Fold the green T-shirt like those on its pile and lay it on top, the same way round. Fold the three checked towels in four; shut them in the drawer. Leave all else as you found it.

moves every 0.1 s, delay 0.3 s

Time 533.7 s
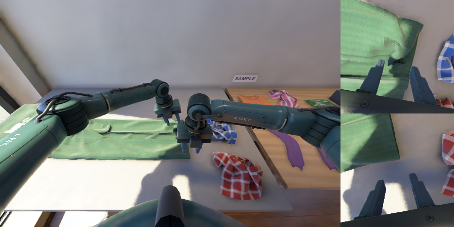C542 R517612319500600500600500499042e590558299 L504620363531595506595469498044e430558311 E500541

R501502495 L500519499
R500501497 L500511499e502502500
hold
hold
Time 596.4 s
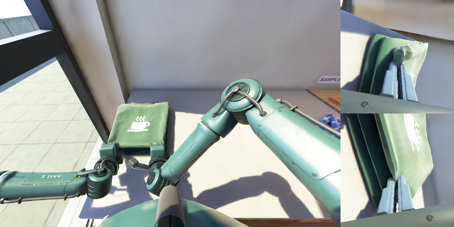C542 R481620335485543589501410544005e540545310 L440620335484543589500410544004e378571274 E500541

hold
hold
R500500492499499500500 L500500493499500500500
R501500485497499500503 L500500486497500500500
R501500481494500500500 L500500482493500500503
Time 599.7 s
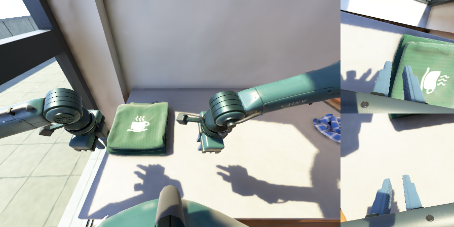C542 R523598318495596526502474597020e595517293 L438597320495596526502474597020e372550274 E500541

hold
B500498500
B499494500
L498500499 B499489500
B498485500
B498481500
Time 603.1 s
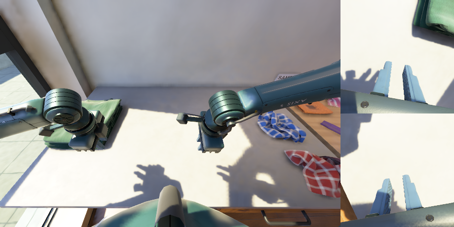C542 R524597319495596526502474597020e596517293 L438597320495596526502474596020e372550275 E500541

B500485500
B500483500
B500480500
B500477500
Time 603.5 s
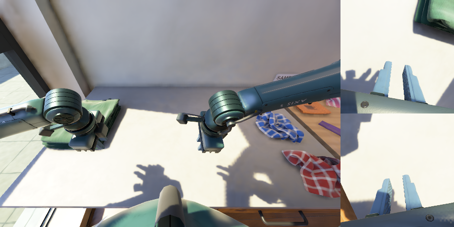C542 R524597319495596526502474597020e596517293 L438597320496596526502474596020e372550275 E500541

B500475500
B500473500
B500471500
B500468500
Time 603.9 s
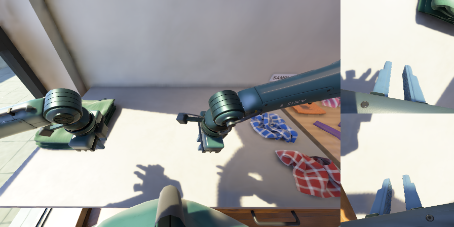C542 R524597319495596526502474597020e596517293 L438597320496596526502474596020e372550275 E500541

B500466500
B500465500
B500464500
B500463500
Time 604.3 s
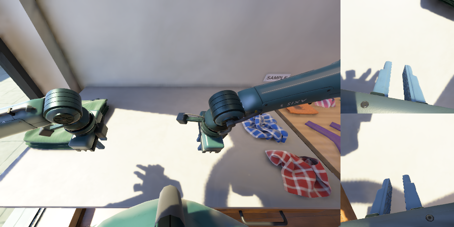C542 R524597319495596526502474597020e596517293 L438597320496596526502474596020e372550275 E500541

B500462500
B500460500
B500459500
B500459500
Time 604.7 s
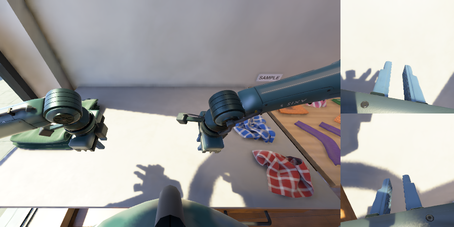C542 R524597319495596526502474597020e598517293 L438597320495596526502474596020e374550275 E500541

B500459500
B500459500
B500459500
B500459500
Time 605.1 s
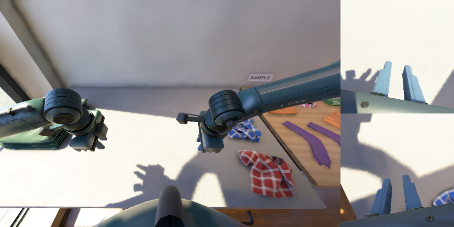C542 R524597319495596526502474597020e596517293 L438597320495596526502474596020e372550275 E500541

B500460500
B500460500
B500462500
B500463500
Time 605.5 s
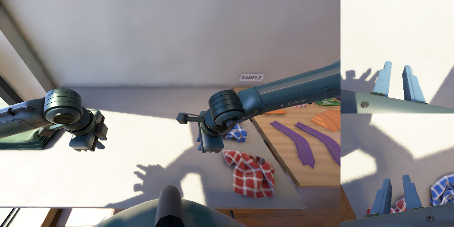C542 R523597319495596526502474597020e596517293 L438597320495596526502474596020e372550275 E500541

B500465500
B500466500
B500468500
B500469500
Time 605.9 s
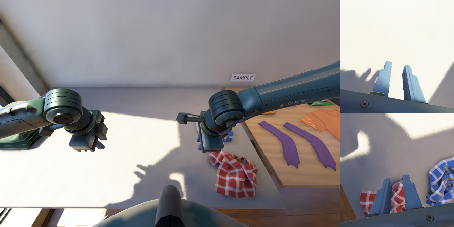C542 R524597319495596526502474597020e598517293 L438597320495596526502474596020e374550275 E500541

B500471500
B500474500
B500477500
B500479500
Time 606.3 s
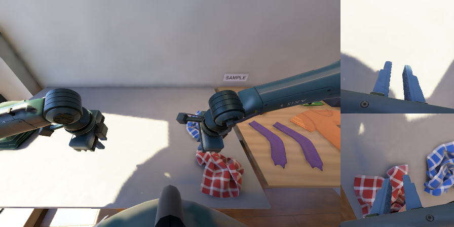C542 R524597319495596526502474597020e597517293 L438597320495596526502474596020e374550275 E500541

B500481500
B500484500
B500487500
B500489500
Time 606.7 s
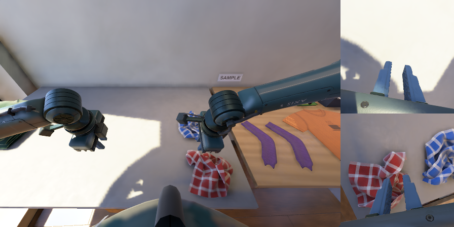C542 R524597319495596526502474597020e597517293 L438597320495596526502474596020e373550275 E500541

B500492500
B500495500
hold
hold
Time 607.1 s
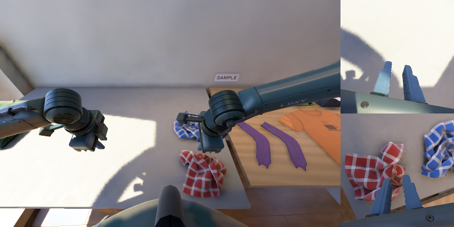C542 R524597319495596526502474597020e596517293 L438597320495596526502474596020e373550275 E500541

hold
hold
R501500500
R508499499
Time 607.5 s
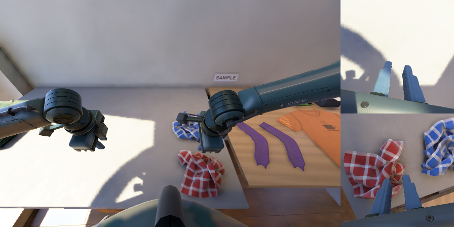C542 R524597319495596526502474597020e596517293 L438597320495596526502474596020e372550275 E500541

R517498498499500500503
R529496497499500499500
R537495496498500499503
R540495496498500499500
R540495496498501499500e531505467
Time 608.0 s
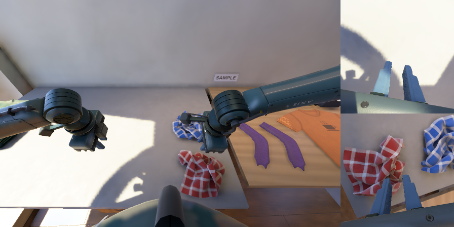C542 R528597318495597525501475597023e602518289 L438597320495596526502474596020e372550275 E500541

R540495496e529504464
R540495497498500498504e528509464
R540495496e525516464
R541495497498500498500e524521463
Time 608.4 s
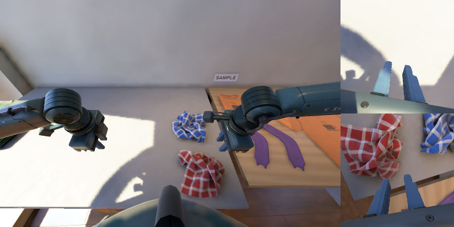C542 R545595316497597523502477597025e616520274 L438597320496596526502474596020e372550275 E500541

R541495496498501498500e520522464
R540495496498501498504e516521466
R536495497e511516470
R532496498499500499500
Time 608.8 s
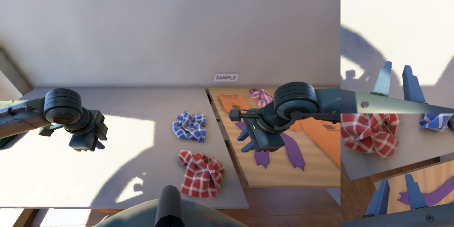C542 R560593314498598521501479598029e623526262 L438597320496596526502474596020e372550275 E500541

R524497498499500499500
R517498498
R509499499
hold
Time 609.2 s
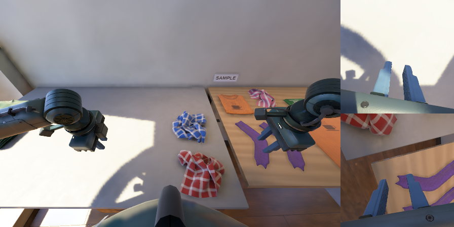C542 R577591312499598518501482598033e629535246 L438598320495596526502474596020e372550275 E500541

hold
hold
hold
L506500499498503500500
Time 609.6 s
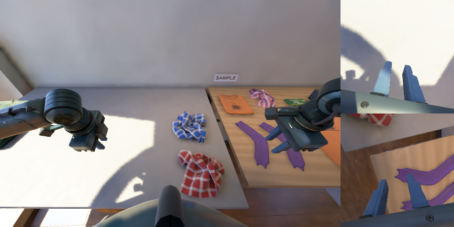C542 R580590312500598518501482598033e630536244 L438598320495596526502474596020e372550275 E500541

L512501497496506500503
L520502495495509500500
L525503493493511500504
L528504492492513500500
L529505492492513500500
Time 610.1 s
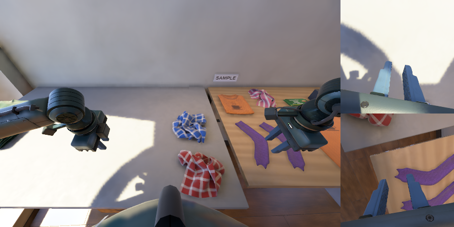C542 R580590312500598518501482598033e630536245 L441598319496597524506476597022e374550277 E500541

L531506490492513500500
L531506489492513500505
L532507489492513500500
L532507489492513500500
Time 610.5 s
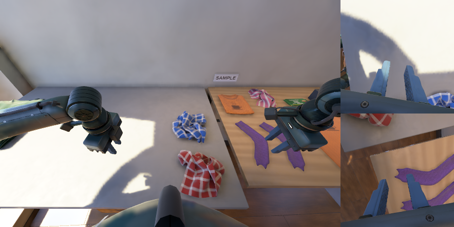C542 R580590312500598518501482598033e630536245 L453600315499599512525488596026e383553288 E500541

L533508489495513500500
L533508489498513500500
L534509488499513500500
L535511488500513500503
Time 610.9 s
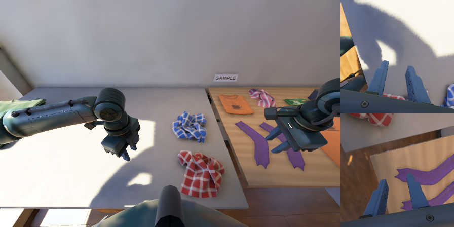C542 R580590312500598518501482598033e630536245 L465602311500600502541498591031e392556295 E500541

L537512487500513499500e533506516
L537513486500513499500
L538514485500513500500
L538515484500512500500
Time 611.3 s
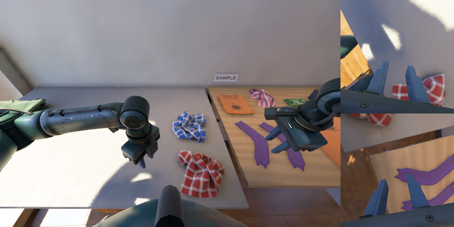C542 R580590312500598518501482598033e630536245 L481607305499600500559500580034e408560304 E500541

L535514486500511500500
L530512488500510499500
L524509490500508499500
L517507492500505500500
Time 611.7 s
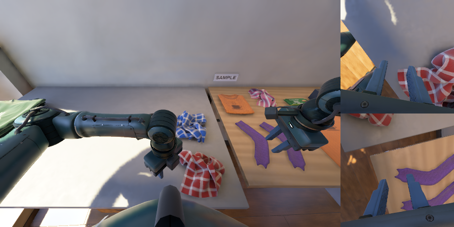C542 R580590312500598518501482598033e630536245 L497612299499600500573500568034e424563308 E500541

L509504496500502500500
hold
hold
hold
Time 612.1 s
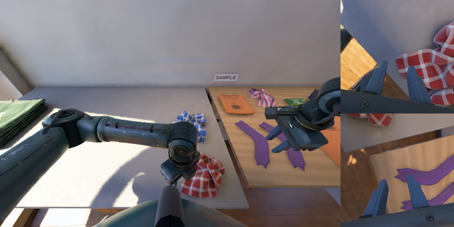C542 R580590312500598518501482598033e630536245 L505616295500600500579500561034e431565309 E500541

L501501501500503500503
L502503501500506500500
L503506501500509500500
L503510501500512499500
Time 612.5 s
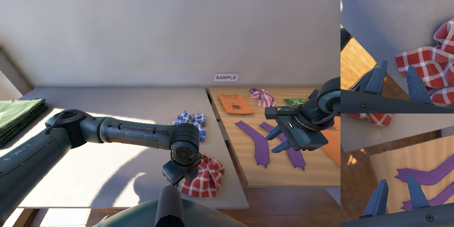C542 R580590312500598518501482598033e630536245 L506616294500600500580500560035e432565309 E500541

L503513501500513499500
L502516501501513500500
L502518501501512500500
L502519500500510500500
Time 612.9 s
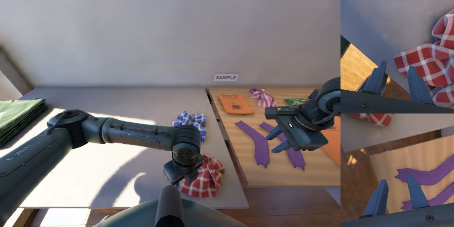C542 R580590312500598518501482598033e630536245 L507619295500600500587500550037e433566309 E500541

L501520500500506500500
L501520500
L501517500
L500512500
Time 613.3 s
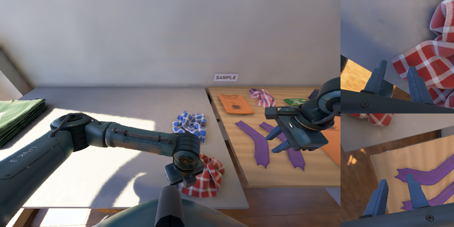C542 R580590312500598518501482598033e630536245 L508627295500600500594500533037e434569308 E500541

L500506500
hold
hold
L500500500
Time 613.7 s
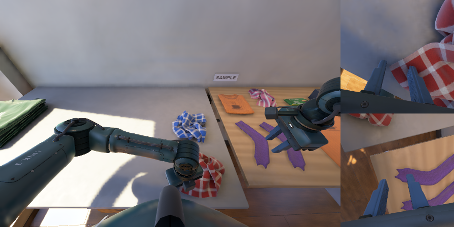C542 R580590312500598518501482598033e630536245 L508633295500600500595500532037e434571307 E500541

hold
L500501500
L500502500
L500503500
L500503500
L500503500
L499503500500500500494
